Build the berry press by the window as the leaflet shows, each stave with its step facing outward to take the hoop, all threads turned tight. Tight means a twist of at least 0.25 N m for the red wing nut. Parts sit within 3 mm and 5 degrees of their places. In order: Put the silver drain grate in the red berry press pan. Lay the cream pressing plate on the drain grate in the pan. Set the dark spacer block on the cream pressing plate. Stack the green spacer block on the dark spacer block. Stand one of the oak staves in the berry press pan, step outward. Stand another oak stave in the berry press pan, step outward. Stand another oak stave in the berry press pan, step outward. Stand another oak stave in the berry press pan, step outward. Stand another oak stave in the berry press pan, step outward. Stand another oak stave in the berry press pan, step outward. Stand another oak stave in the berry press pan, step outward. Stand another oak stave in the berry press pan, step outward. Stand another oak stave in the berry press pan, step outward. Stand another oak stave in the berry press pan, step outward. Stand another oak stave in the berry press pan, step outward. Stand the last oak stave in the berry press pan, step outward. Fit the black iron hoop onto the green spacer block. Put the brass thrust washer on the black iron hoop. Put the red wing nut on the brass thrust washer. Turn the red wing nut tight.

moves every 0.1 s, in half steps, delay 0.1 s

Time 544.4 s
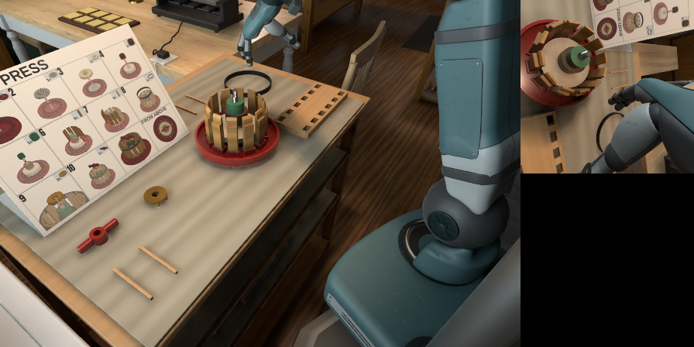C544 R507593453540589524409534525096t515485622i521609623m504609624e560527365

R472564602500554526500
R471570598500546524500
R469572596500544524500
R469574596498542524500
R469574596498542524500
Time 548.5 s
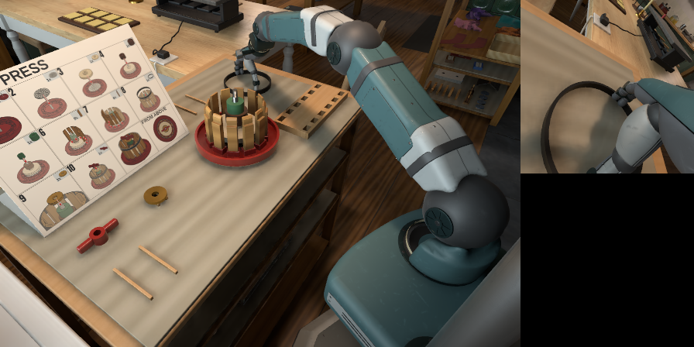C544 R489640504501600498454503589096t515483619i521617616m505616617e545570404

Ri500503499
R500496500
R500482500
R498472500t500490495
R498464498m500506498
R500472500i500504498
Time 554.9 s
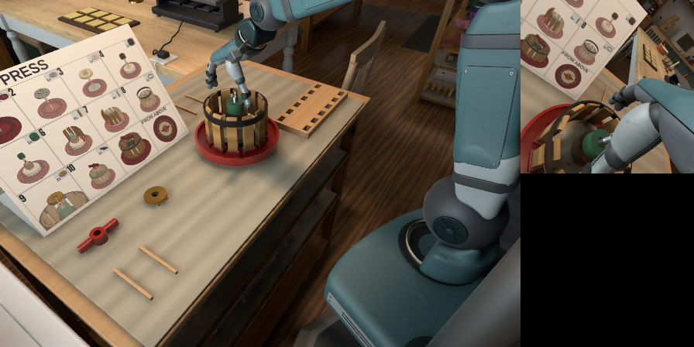C544 R481603421501600501426500567096t515486622i521608623m504609624e566521347

R424528410498478502500t500514502i500491503m500494501
R426540412498478502500t500498499i500501500m501500500
R428550414500478502500i500504499m500502500
R428554414500478500500
R430560415500478500500
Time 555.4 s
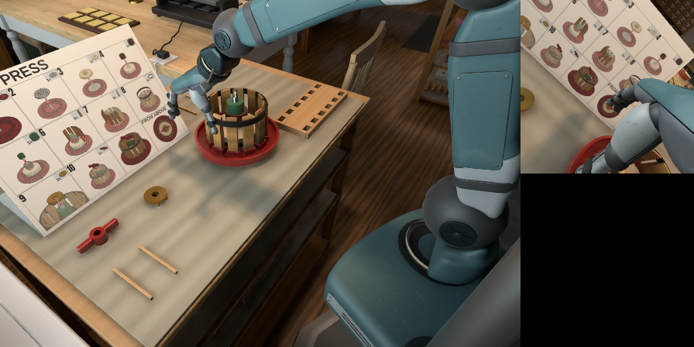C544 R463610399500600500414500551096t515490623i521607624m504607624e559522347

R432562417500480500500m500501500
R436562419500480502500
R439560425500482502500
R460552449500488502500
R480542472
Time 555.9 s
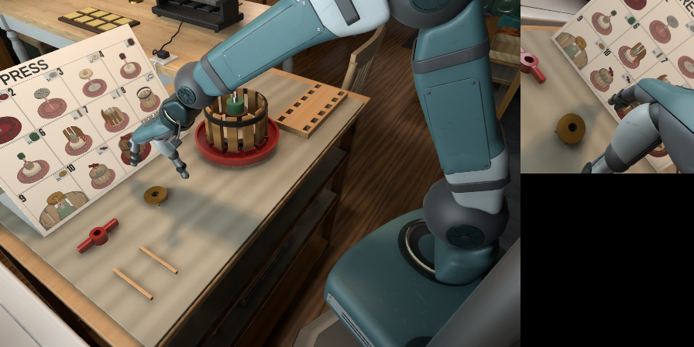C544 R445627378500600501405500533096t515486622i521608623m504608624e543528347

R493524487
R498508494500500500500
hold
hold
R500500500500500500500
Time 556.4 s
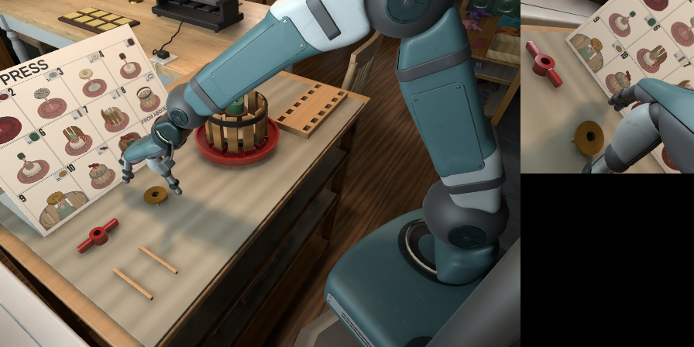C544 R443631376500600500405500531096t515486622i521608623m504608624e541529347

Ri501500500
Ri502499500m501499500
Rt500501501i502498501
Ri502499501m502498501
Rt500502501
hold
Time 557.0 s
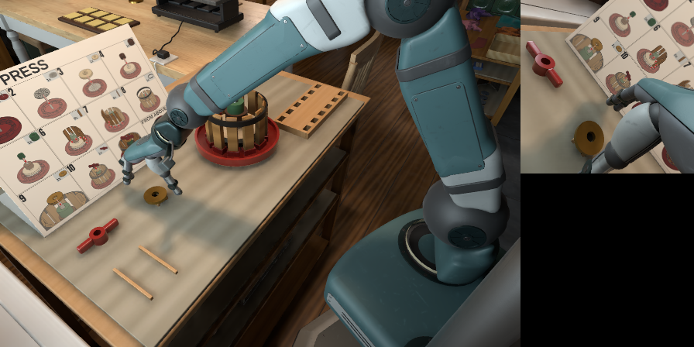C544 R443632376500600500405500531096t515487623i523605624m506607625e541529347

hold
hold
R500514500t500505501i500493501m500494500
R500530500t500511501i500485501m500488500
R500536500t500515501i500486501m500488500
R500530500t500513500i500489500m500488500
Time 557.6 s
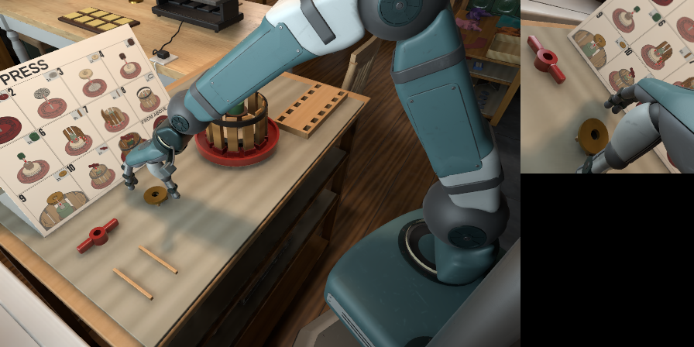C544 R443636376500600500405500531081t515498624i524592626m506596625e538530348

R500516500t500505500i500496500m500495500
Rt500505500i500497500m500495500
Rt500504500i500499500m500499500
Rt500512500i500496500m500496500
Rt500502500i500499500m500499500
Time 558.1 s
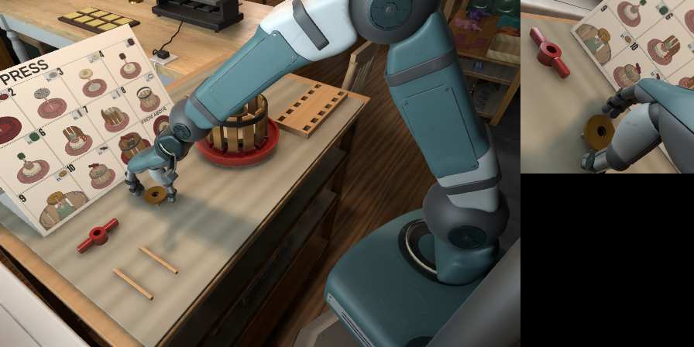C544 R443639376500600500405500531066t515507624i523587626m506589625e537531348

Rt500503500i500496500m500496500
Rt500503500i500495500m500495500
hold
Rt500504500i500495500m500495500
Rt500503500i500495500m500495500
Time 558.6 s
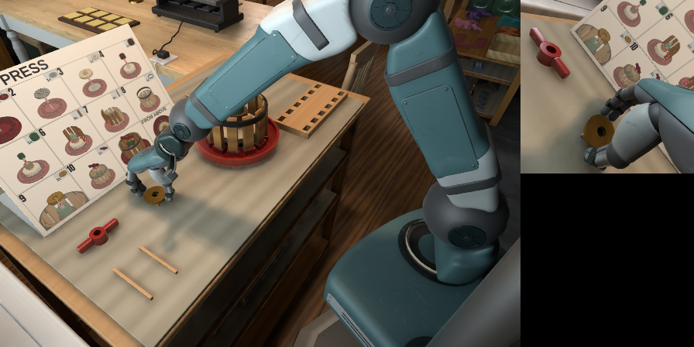C544 R443638376500600500405500531053t515514624i523581626m506583625e537531348

Rt500503500i500495500m500495500
Rt500503500i500495500m501495500
Rt500504500i500495500m501495500
Rt500504500i501500500m500495500
Rt500502500i500498500m500499500
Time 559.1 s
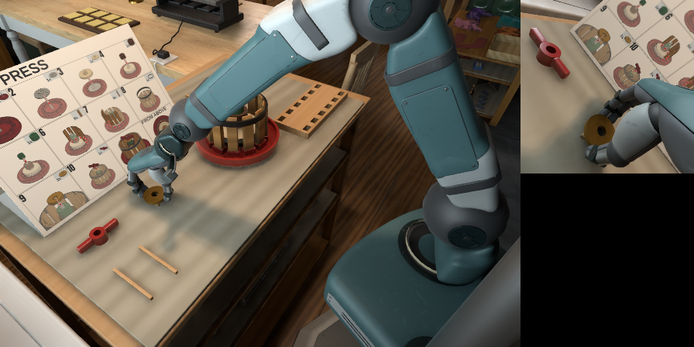C544 R443638376500600500405500531044t515517625i524576626m507576626e537531348

Rt500506499i500496499m500497499
Rt501511498i499493499m500495498
Rt501511498
Rt501512498i499492499m500493498
hold
hold
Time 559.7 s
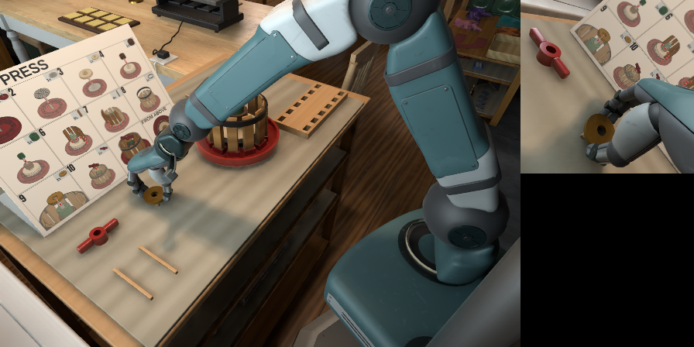C544 R443638376500600500405500531042t516519624i524575626m507576625e537531348

R500480502
R504458504
R513426515500504500500
R524404528500508500500
R531392536500510500500
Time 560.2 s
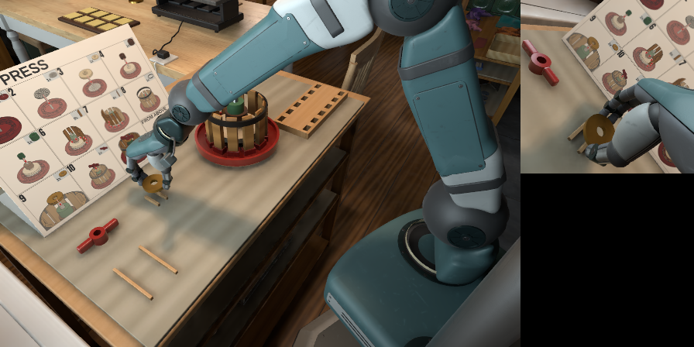C544 R445628378500600500406500533042t515518624i524574626m507575625e542529347

R535392541500510500500
R535392545500512500500
R538396551500514500500
R550410562500516498500
R561426573500518498500
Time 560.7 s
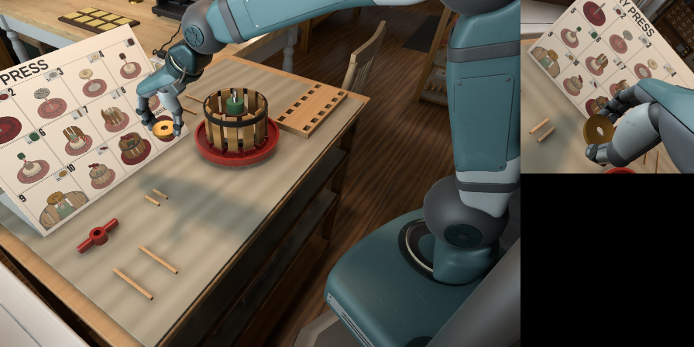C544 R454600389499600500410499543042t515518624i524574626m507575625e557522344

R568454585500522500500
R573482592500524500500
R577502598500526498500
R581512598500526498500
R579518596502524500500
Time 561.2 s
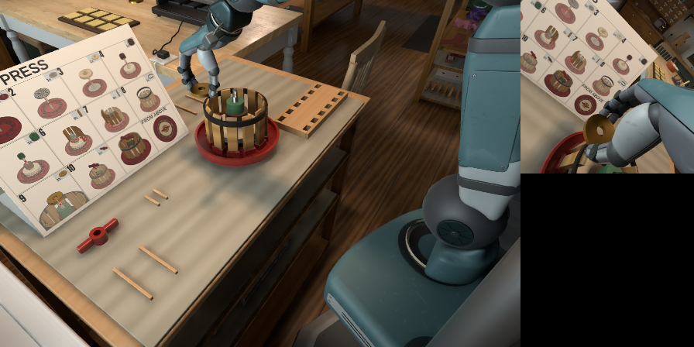C544 R472593411500600500421500561042t515518624i524574626m507575625e566520344

R572524590502522500500
R551530564500516498500
R529532538500508498500
R515522517
R508510507502502500500
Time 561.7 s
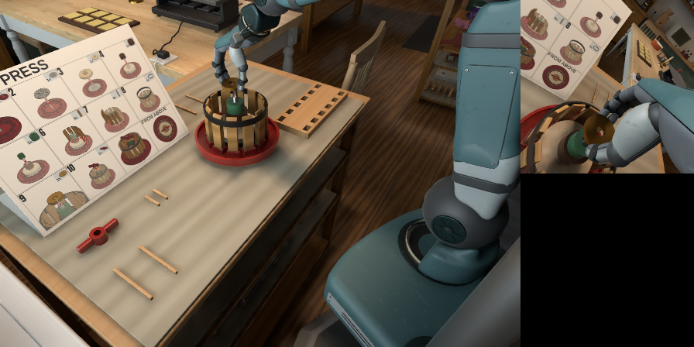C544 R485599427500600500430500572042t515518624i524574626m507575625e567521348

hold
hold
R502506500
R502514500
R502522500
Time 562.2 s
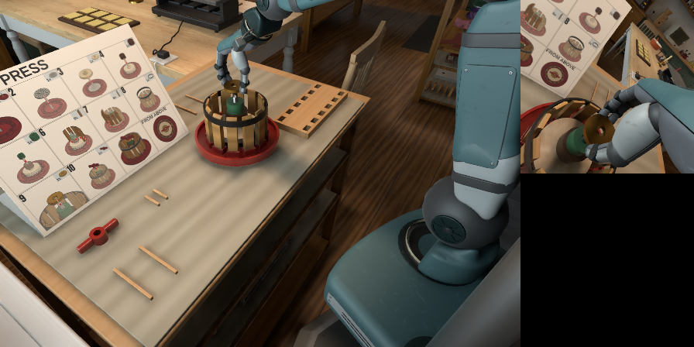C544 R486601427500600500431499572042t515518624i524574626m507575625e566521348

R500526500
R500526500
R500524500
R500522500
R500518500
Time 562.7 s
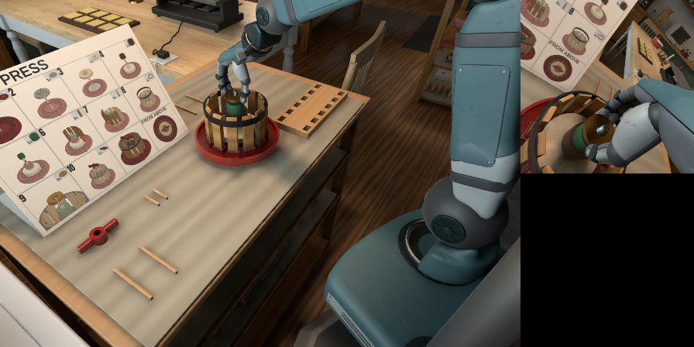C544 R486607427500600500431500572042t515518624i524574626m507575625e565521350

R500510500
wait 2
Rt500506499i500497499m500497499
Rt501500500i500499500m500499500
Rt500498500i500502500m500502500
Rt500496500i500504500m500504500
Rt500490500i500512500m500511500
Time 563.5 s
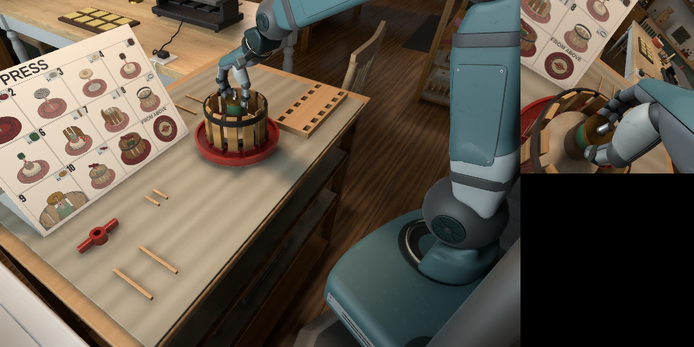C544 R486609427500600501431499572046t516516624i524576626m507577625e564521350

Ri500511500
Rt500494500i500507500m500506500
hold
hold
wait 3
R500482498t500505500i500496500m500495500
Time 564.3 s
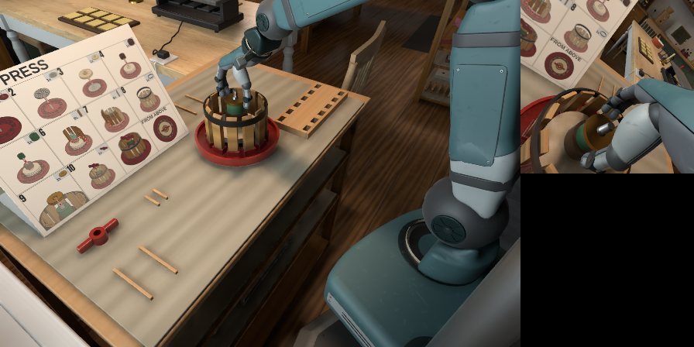C544 R486609427500600501431499572064t515507624i524586626m507586625e564521350

R495466492500498500500
R473462464498492502500i500496500
R447472434498486502500t500508500i500497500m500497500
R432478417496482504500t499500500i499500500m500499500
R426482410496482504500t500499500i500499500
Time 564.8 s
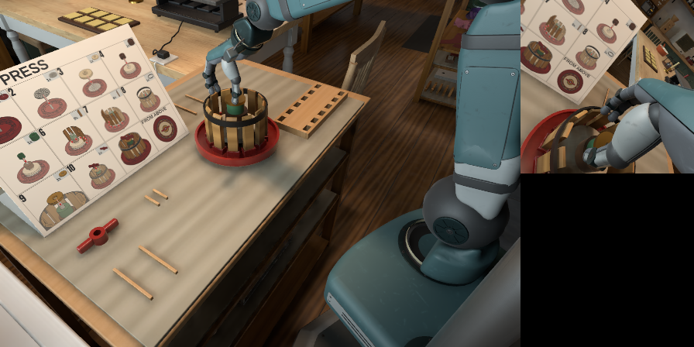C544 R477601416499600499425499566051t515515624i524581626m507581625e565520346

R425486408496482504500m500501500
R425490406496482504500t500499500
R423494404496482504500
R423496404496482502500
R423502404496482502500
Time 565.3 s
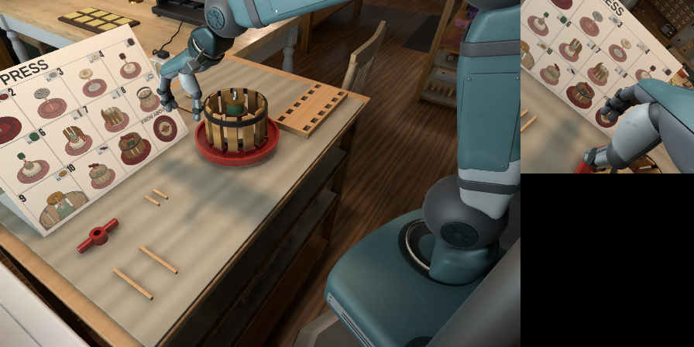C544 R459599395497600496416499554054t515512624i524581626m507581625e562521344

R423506402496482502500
R425516404496482502500
R427530406496482502500
R430548411498484502500
R434558417498486502500
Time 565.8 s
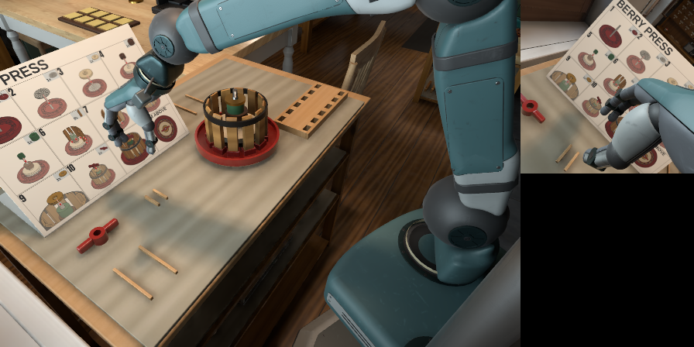C544 R438605369497600492407500538054t515512624i524581626m507581625e549525343

R440570423498486502500
R443576428498486502500
R447578430498488502500
R451574436498490502500
R467562457500492502500
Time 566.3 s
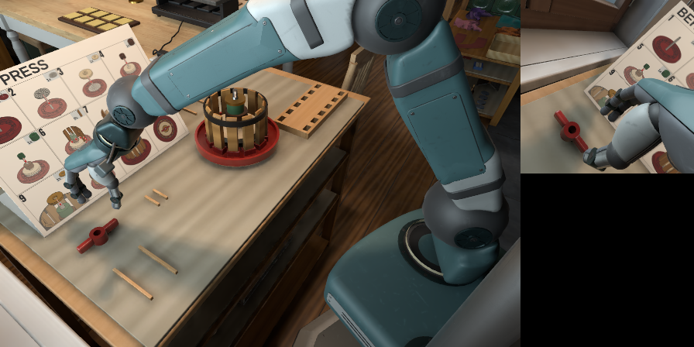C544 R425622352498600490404501528054t515512624i524581626m507581625e536531341

R484544477
R497522492
hold
hold
hold
R500512500t500503500i500498500m500498500
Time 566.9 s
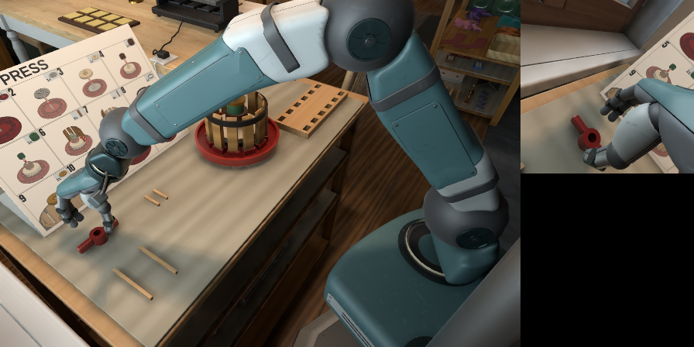C544 R422630348497599490403500525054t515512624i524581626m507581625e529536340

R500524500t501515498i499493499m500493499
R500532500t500504500i500498500m500498500
R500534500t501517497i499491499m500491498
R500530500t499496500i501500500m500499500
R500522500
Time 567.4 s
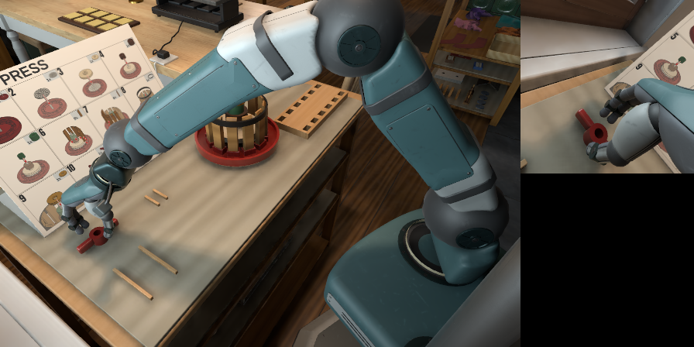C544 R422637348497599490403500525034t516525623i523574625m507574624e526538341

R502512500t499491501i500503500m500503501
Rt500496501
hold
hold
Rt500506500i500496500m500495500
hold
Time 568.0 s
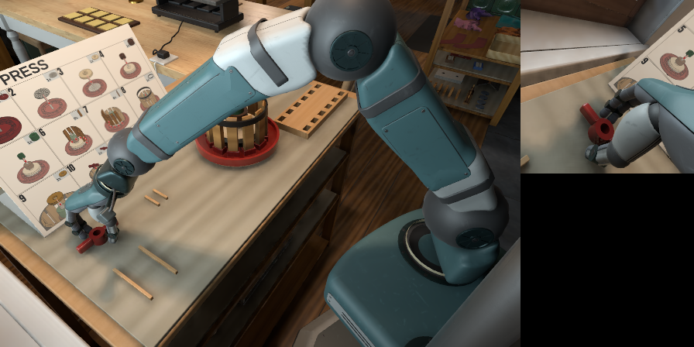C544 R422639348497599490403500525044t515517624i523576625m507576625e525539341

Ri500496500
Rt500504500i500496500m500495500
Rt500504500
Rt500504500i500496500m500496500
Rt500504500i500497500m500495500
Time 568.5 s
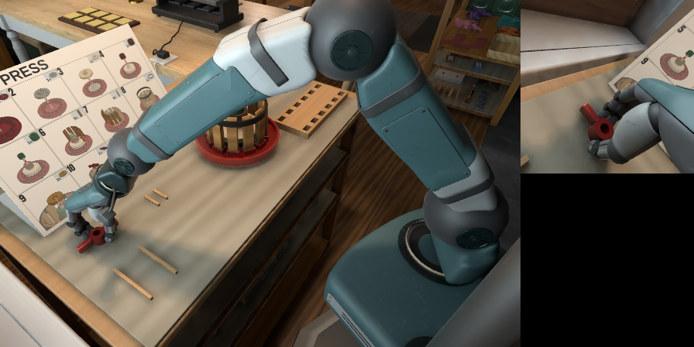C544 R422639348497599490403500525030t515525624i523570625m507568625e525539341

Rt500504500i500497500
Rt500504500i500497500m500498500
Rt500499500i500496501m500501500
Rt500503499i500501500m500498499
Rt500508498i500498499m500495498
Rt501511497
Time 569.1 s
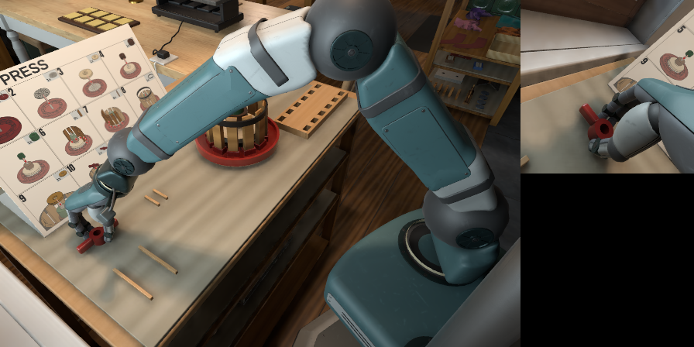C544 R422639348497599490403500525025t515527625i524567626m507566625e525539341

Rt501507499m500497500
Rt501507498m499497499
Rt501508498i499497499m499496499
Rt500509498m500495498
Ri499496499
hold
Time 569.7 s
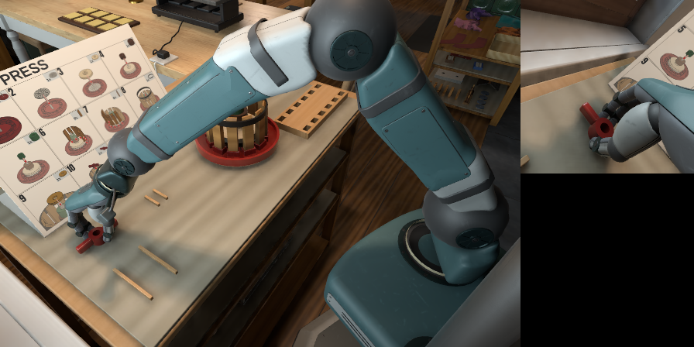C544 R422639348497599490403500525023t516528624i523567625m506565625e525539341

R500490500
R500472500
R507448511500502500500
R522424526500506500500t501510497i500496499
R535408541498510500500t501511497i500495499m499495498
